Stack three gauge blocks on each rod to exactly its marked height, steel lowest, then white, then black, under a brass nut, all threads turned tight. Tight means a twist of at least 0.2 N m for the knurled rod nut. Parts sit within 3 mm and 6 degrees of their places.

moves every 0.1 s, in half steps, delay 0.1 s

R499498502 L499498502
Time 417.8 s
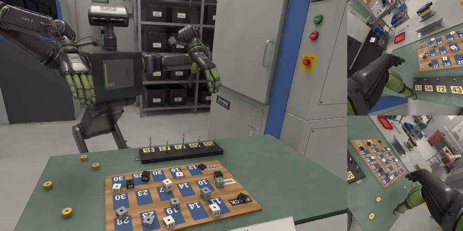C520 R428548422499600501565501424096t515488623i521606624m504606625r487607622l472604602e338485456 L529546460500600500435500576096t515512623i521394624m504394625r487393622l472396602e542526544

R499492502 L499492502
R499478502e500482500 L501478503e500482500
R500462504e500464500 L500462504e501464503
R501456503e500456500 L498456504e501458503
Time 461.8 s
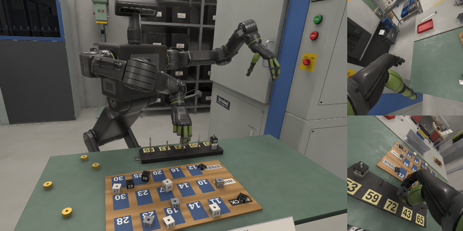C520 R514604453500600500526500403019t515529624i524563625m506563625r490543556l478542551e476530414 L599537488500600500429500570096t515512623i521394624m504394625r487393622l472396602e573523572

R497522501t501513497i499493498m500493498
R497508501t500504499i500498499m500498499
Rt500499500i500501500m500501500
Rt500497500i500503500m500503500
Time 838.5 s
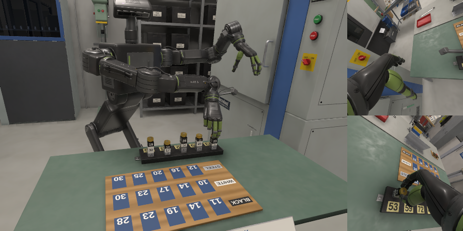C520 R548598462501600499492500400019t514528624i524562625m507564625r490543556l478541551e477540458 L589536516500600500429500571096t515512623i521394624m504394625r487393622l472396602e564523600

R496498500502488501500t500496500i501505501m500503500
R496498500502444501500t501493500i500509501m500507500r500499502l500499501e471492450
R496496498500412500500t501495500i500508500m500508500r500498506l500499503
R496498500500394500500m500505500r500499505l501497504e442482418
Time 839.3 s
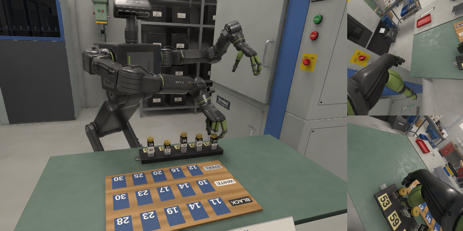C520 R547598462499600499580500441036t514521624i524572625m507572625r490541562l478539557e463537441 L589536516500600500429500571096t515512623i521394624m504394625r487393622l472396602e564523600

R498498499502410501500r500500502e463480471
R499498497503420499500i500499500r500499503l501500502
R498496499503426499500t501509500i500495500m500494500e485490490
R498498499501432498500m500496500
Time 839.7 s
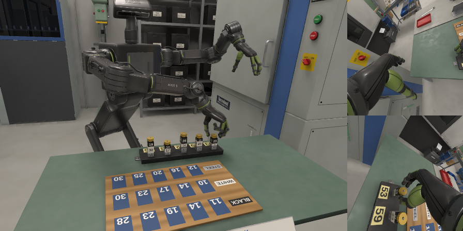C520 R547598462499600500600501503035t514521624i524572625m507572625r490540565l479539559e454534434 L589536516500600500429500571096t515512623i521394624m504394625r487393622l472396602e564523600

R499496497501436498500t500504500i500495500m500496500r500500501
R496500498500434500500t500498500i500495500m500496500
R497496501500428500500i500495500m500496500e523548522
R497498501500424500500t500499500i500499500m500498500
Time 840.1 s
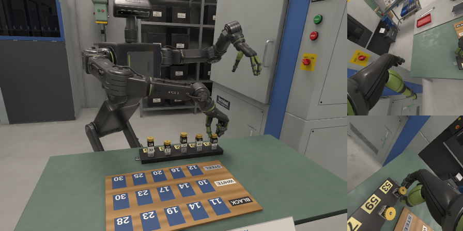C520 R547598461499600499587501550024t515526624i524565625m507566625r490540566l479539560e454537434 L589536516500600500429500571096t515512623i521394624m504394625r487393622l472396602e564523601

R497500501501426498500t500506499i499498499m500499499r500500499l500500499
R497498501501432498500t501514497i499495498m499497498r500500497l500500497
R496498500500448500500t502520494i499491497m499493497
R496496500498474499500t501515496i499493498m500495498r500500497l501500497
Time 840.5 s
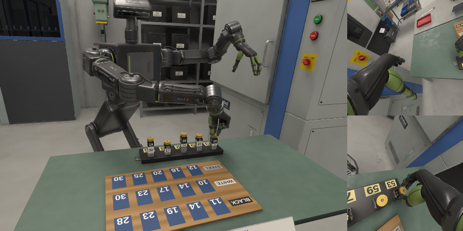C520 R547598461500600500550500586019t516529624i524564625m506564624r490540564l479539558e463543443 L589536516500600500429500571096t515512623i521394624m504394625r487393622l472396602e564523600

R497496501t501516495i499492498m500494498r500500497l501501497
hold
R497496501500500500500t500512497i499493498m500495499r500500497l500500498
Rt500511497m500496499r500500497l500500498
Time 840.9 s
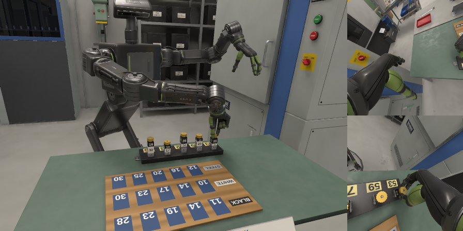C520 R547598461500600500545500590018t516531623i524564625m506563624r490540561l479540555e466543445 L589536516500600500429500571096t515512623i521394624m504394625r487393622l472396602e564523600

Rl500500498
Rt500511497i499494499r500501498l500501498
hold
R497498501500518500500
R496500500500542500500t500509497m500497499r500501499l500501499
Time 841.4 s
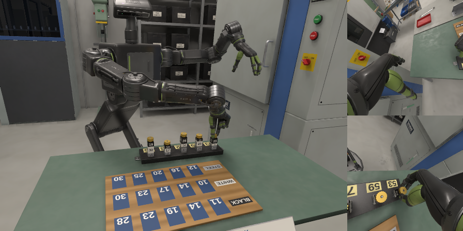C520 R547598461500600500546500589018t516530624i524563625m506563624r490541558l478541552e465543444 L589536516500600500429500571096t515512623i521394624m504394625r487393622l472396602e564523600

R496500500498560499500i499495498
R496500498498572499500t501509498i499496499l500501499
R498498499500576500500r499501499
R498498499500574500500t502511497i499494498
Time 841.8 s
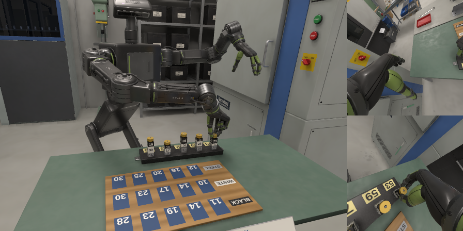C520 R547598462500600499577501564018t514530623i524563625m506563624r490541557l478542551e456543437 L589536516500600500429500571096t515512623i521394624m504394625r487393622l472396602e564523600

R498500499501574498500t502512497m500496498r499501499e485484486
R498500499503574499500r500501499e488516497
R498500499502578501500m500495498e498538508
R499498497500586500500t502514496i498493498
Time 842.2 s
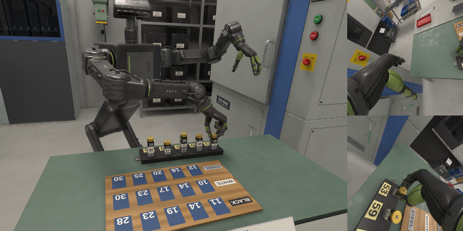C520 R547598462500600500600500508018t514530624i524563625m506563624r490542556l478542551e452544434 L589536516500600500429500571096t515512623i521394624m504394625r487393622l472396602e564523600

R501498498498594499500t502515496m500494498
R500498500498602499500t502516495i498492498m500493498
R501498498500610500500m500494498
R501498498500612500500e572508566
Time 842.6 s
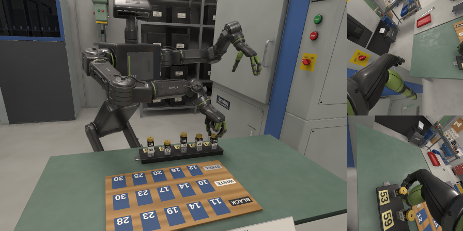C520 R547598462500600500586500449018t514530624i523563625m506563624r490543556l478542551e457546439 L589536516500600500429500571096t515512623i521394624m504394625r487393622l472396602e564523600

R498498499500612500500t503515496i499494499m500495499e578494576
R498498499499612502500m500496499e577480584
R498498499499604502500t502509498i500497499m500497499e570472585
R497498501499584502500t501502499i500499499m500499499
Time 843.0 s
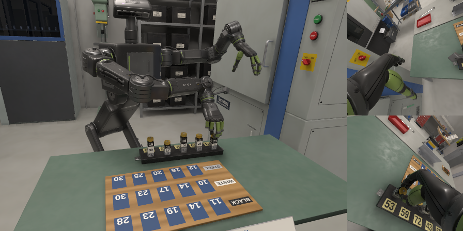C520 R548598462500600500521500402018t513529624i523562625m506563625r490543556l478542551e472546454 L589536516500600500429500571096t515512623i521394624m504394625r487393622l472396602e564523600

R497498501500548500500t500498500i500502500m500501500e531486546
R497498501500496500500t501496500i500504500m500503500
R496496498500452500500t502493500i500508500m500506500r500499501l500499501
R496498498502418501500i500508500m500507500r500497503l500500503
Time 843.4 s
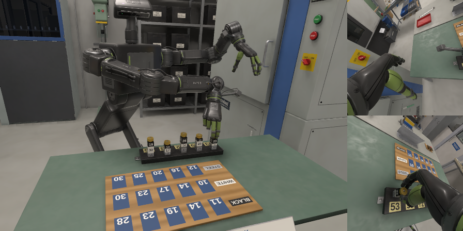C520 R548598462500600499487499401022t512527624i524564625m507565625r490543556l478542551e479542462 L589537516500600500429500571096t515512623i521394624m504394625r487393622l472396602e564523600

R496498498500396500500t502497500r500500505l501498505e442486418
R496498500500390500500r500499504l500499503
R496498500500390500500r500500507l501498505e436484431
R497498501500390500500r500499505
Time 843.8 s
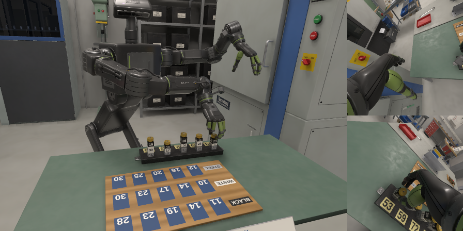C520 R548598462500600500555500417035t515522624i524572625m507572625r490541560l478540555e466540445 L589536516500600500429500571096t515512623i521394624m504394625r487393622l472396602e564523600

R497496501500394500500r500500504l501499503
R498496499500406500500r500500502l500500502e458488468
R498496499502416501500
R498496499502422501500t500504500i500496500m500491500e489486490
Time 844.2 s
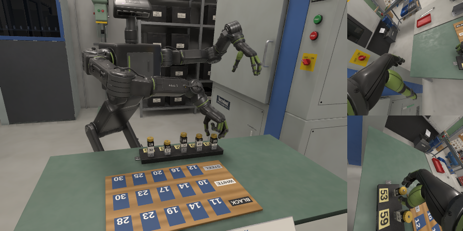C520 R547598462499600499598501479035t515522624i524572625m507572625r490540565l479539559e454538435 L589536516500600500429500571096t515512623i521394624m504394625r487393622l472396602e564523600

R499498497503428499500t500509500
R499496497501432498500t500504500i500496500m500496500
R498496499501430498500t500503500i500496500m500497500
R497498501500426500500t500502500i500496500m500501500
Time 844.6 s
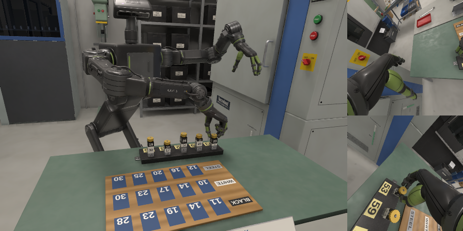C520 R547598461499600500594501533023t515528624i524568625m507565625r490540566l478539560e453538434 L589536516500600500429500571096t515512623i521394624m504394625r487393622l472396602e564523600

R497498501500424500500i500496500
R497498501501426498500t501500500i500499500m500499500
R497500501501434498500t501507498i499496499m500495499r500500498l501500498
R496498500501460498500t501515496i499493498m499491497r500500497
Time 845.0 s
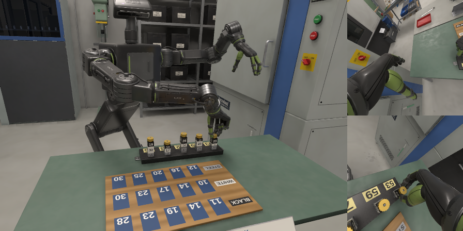C520 R547598461500600500563500578022t515528624i524566626m507565625r490540566l478539560e460543440 L589536516500600500429500571096t515512623i521394624m504394625r487393622l472396602e564523600

R496498500500502500500t501518494i499491497m499491496l501500497
R496498500497542501500t501518494i499491497m499491496r500500497l501500497
R496498500497568501500m500491497r500500497
R496496498498580499500l501500498e451480458
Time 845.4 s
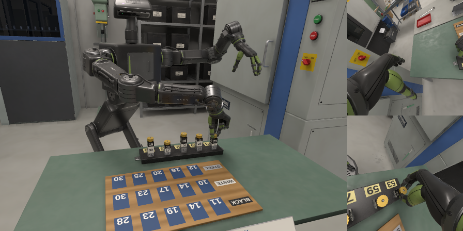C520 R547598461499600500561501579017t515531623i524564625m506563624r490540563l479539557e461544441 L589537516500600500429500571096t515512623i521394624m504394625r487393622l472396602e564523600

R498496499499578497500r500500497l500500498
R498498499501572498500t502515496i499492498m500491497l500500498
R498498499501570498500t502514496r500501497l500500498e487496491
R498498499500572500500i499493498m500492497l500501498e495526502
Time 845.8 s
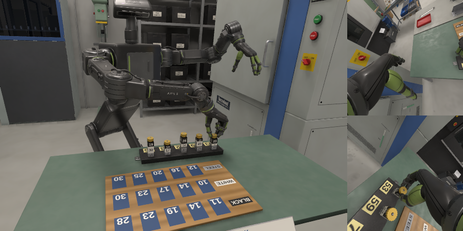C520 R547598462500600500594500535018t514531623i524564625m506563625r490540560l479539554e453539434 L589536516500600500429500571096t515512623i521394624m504394625r487393622l472396602e564523600

R498498499500572500500t502509498i499496499m500495498r500500499e505540512
R499496497501562498500t501502500i500499500m500498500r500499501l500500501
R500496500501546498500t502499500i500502500m500502500
R499496502500524500500t502497500i500504500m500505500
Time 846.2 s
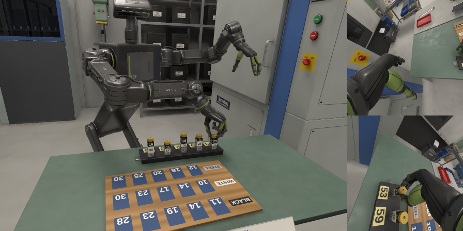C520 R547598461500600500598500481019t512529624i525564625m507562625r491540558l479540553e453545435 L589536516500600500429500571096t515512623i521394624m504394625r487393622l472396602e564523600

R499498502500502500500t502494500i500507500m500509500r500500501l500500501
R498498499498482499500t502494500i499506500r500500502l500500503
R496500498500466500500
R496500500499446502500r499501504l500500503
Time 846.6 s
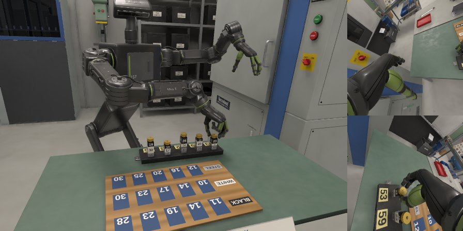C520 R547598462500600500598500481031t514524624i524570625m507570625r491540560l478539554e453545435 L589536516500600500429500571096t515512623i521394624m504394625r487393622l472396602e564523600

R497498501500438500500l500500503
R498496499501448498500r500501503l500500502
R498496499501464498500r500500502l500500502
R497496501500482500500r500500502l501500501
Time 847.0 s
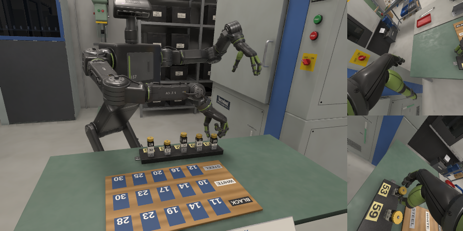C520 R547598461500600500597500523035t515522624i524571625m507571625r490541564l478539558e451545434 L589536516500600500429500571096t515512623i521394624m504394625r487393622l472396602e564523600

R496498503500494500500
hold
hold
R496498498500506500500
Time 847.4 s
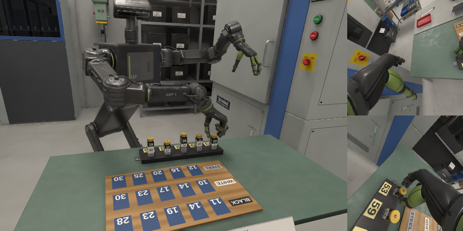C520 R547598462500600500596500528035t515522624i524571625m507571625r490541565l479539559e451545434 L589536516500600500429500571096t515512623i521394624m504394625r487393622l472396602e564523600

R496498500500512500500t500505500i500495500m500494500
R497498501500510500500t500511500i500489500m500488500
R497498501498508499500t500511500i500489500m500488500
Rt500509500i500496500m500495500
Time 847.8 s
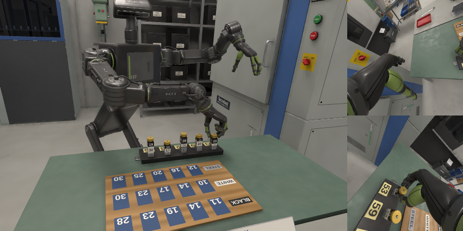C520 R547598462500600500598500521020t515529624i524564626m507563626r490541566l479539559e451545434 L589536516500600500429500571096t515512623i521394624m504394625r487393622l472396602e564523600

R496500498t501505498i499498499m499497498
Rt502518493i498492497m499491495r500500498l500500498
R497500501500502500500t504530487i498485494m499485492r500500497
R498500499500516500500t504532486i498483494m499483492l501500497
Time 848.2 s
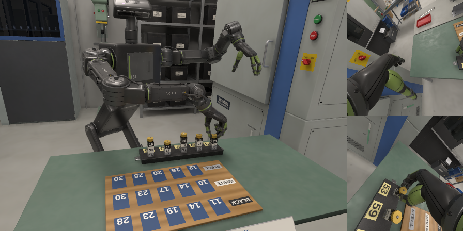C520 R547598462500600500598500521018t515530624i523564625m506563625r490541565l479539558e451545434 L589536516500600500429500571096t515512623i521394624m504394625r487393622l472396602e564523600

R498498499500532500500t504532486i497482494m499482492r500500497
R496498500500538500500t505532486i497483494r500500497l501501498
R496498500500538500500l500500498e505496503
R496498503500538500500t507529488i497483494m500486494r500500497l500500498
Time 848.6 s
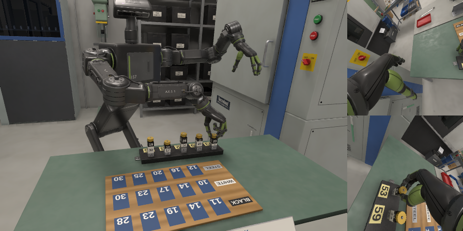C520 R547599462500600500600500495015t512532623i525563625m505561624r490540561l479540555e451545434 L589536516500600500429500571096t515512623i521394624m504394625r487393622l472396602e564523600

R496498503500536500500l500500498
R496498503501524498500t509530487i496482493m500485493r500501497l500501498
Ri496483493m500486493l500501498
Rt510528488i496484494l500501498
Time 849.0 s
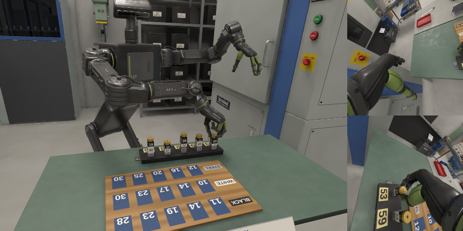C520 R547599462501600500597499477015t511532623i525563625m506561625r490541558l478541553e453545435 L589536516500600500429500571096t515512623i521394624m504394625r487393622l472396602e564523600

Rt510528489r500501499
R496498503500502500500m499486494l500501499
R496498503500516500500t510528489m499487494r499501499
R496498505502530501500r499501499
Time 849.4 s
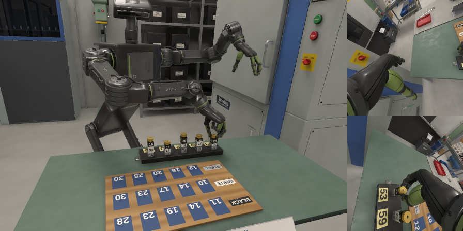C520 R547599462501600499596499473015t512531623i524563625m506561625r490542557l478542551e453546436 L589536516500600500429500571096t515512623i521394624m504394625r487393622l472396602e564523600

R497498505502538501500t510528489
R498498504500538500500
R498498504500524500500
hold
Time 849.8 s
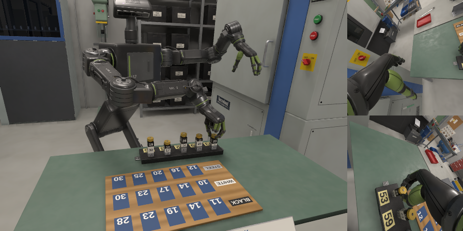C520 R547599462500600499587499451016t512531623i524563625m506561625r490542556l478542551e456547438 L589536516500600500429500571096t515512623i521394624m504394625r487393622l472396602e564523600

Rt512528489
hold
R498498504502502501500
R498498504502516501500
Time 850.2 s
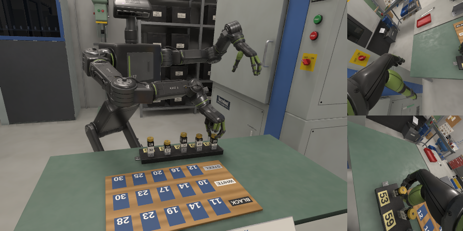C520 R547599462500600500587499450016t512531623i524563625m506561625r490542556l478542551e457547438 L589536516500600500429500571096t515512623i521394624m504394625r487393622l472396602e564523600

R497498505500532500500e524500519
R499498506500538500500
R500498504500536500500t513528489
R500498504502524501500
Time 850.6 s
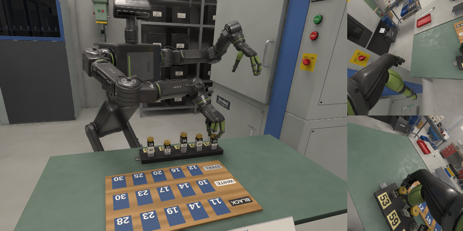C520 R547598462500600499571499430016t511531623i524563625m506561625r490542556l478542551e461547442 L589536516500600500429500571096t515512623i521394624m504394625r487393622l472396602e564523600

hold
Rt515528488
hold
R498498504500502500500
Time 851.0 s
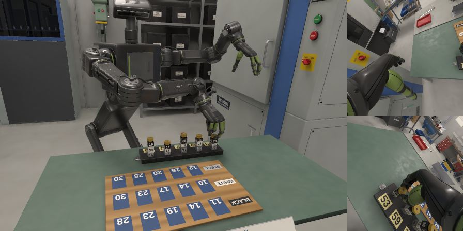C520 R547598462500600500568500427016t512531624i524563625m507561625r490542556l478542551e462548443 L589536516500600500429500571096t515512623i521394624m504394625r487393622l472396602e564523600

R498498504500510500500
R498498504500520500500
R498498504501524498500t507530488i497483494
R498498504501524498500
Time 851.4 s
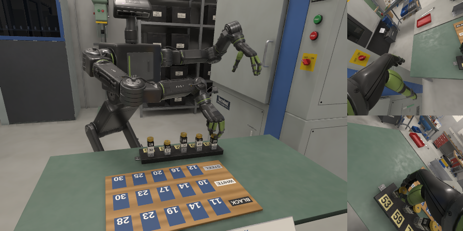C520 R547598462500600499561499421016t521531624i524562625m506562625r490542556l478542551e463548444 L589536516500600500429500571096t515512623i521394624m504394625r487393622l472396602e564523600

Rt499526489m499484493
R493498501501506503500t490519491i499488495m499485493
Rt489506497i499491496m499488494
Rt489504498i499492497m500489495
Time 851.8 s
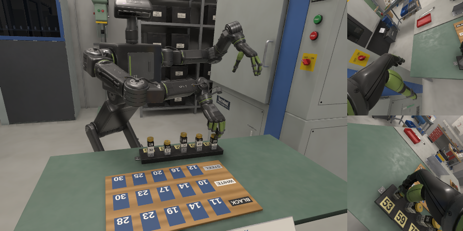C520 R548599462500600500554499416000t529549617i523558624m506560624r490542556l478542551e466548447 L590537516500600500429500571096t515512623i521394624m504394625r487393622l472396602e564523600

R495496502500500500500t489503499i499493497
hold
R493496501t490508498i499491497m499486495
hold
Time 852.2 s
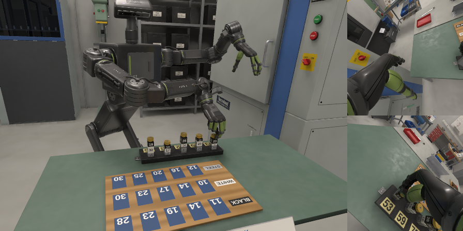C520 R549599462501600499553499416000t528548618i523556623m506560624r490542556l478542551e466548447 L589536516500600500429500571096t515512623i521394624m504394625r487393622l472396602e564523600

Rt493508498
R488498503t493502499i499496499m500491496r500500501l501499501
R485498504t492488503i500506501m501501498r500499504l500499501
Rt490475505i500515502m501510500r500498508l501497505
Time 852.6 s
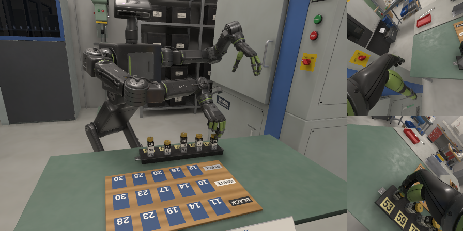C520 R549598462501600499554499416000t528549619i523556624m505560626r490542557l478541552e466548447 L590537516500600500429500571096t515512623i521394624m504394625r487393622l472396602e564523600

Rt487471506i501516502m501511500r500499505l501498507
Rt485467506i500512501m501511500
Rt486474503i500504500m501505500r500500502
Rt495493500m500501500l500500502
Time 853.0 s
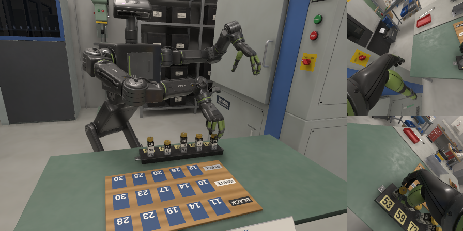C520 R547598462501600499554499416040t514517624i524572626m506573625r490541563l479539559e465549447 L589536516500600500429500571096t515512623i521394624m504394625r487393622l472396602e564523600

Rt500504500i500499500r500500502
Rt502508500r500500502
R497494501t502506500
hold
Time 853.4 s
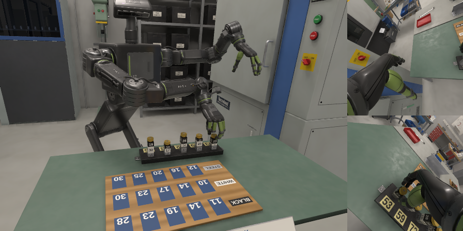C520 R547598462500600500554499416036t514521624i524571626m506572625r490541565l479539560e465549447 L589537516500600500429500571096t515512623i521394624m504394625r487393622l472396602e564523600

R496494498
hold
hold
R498496499
R498494499
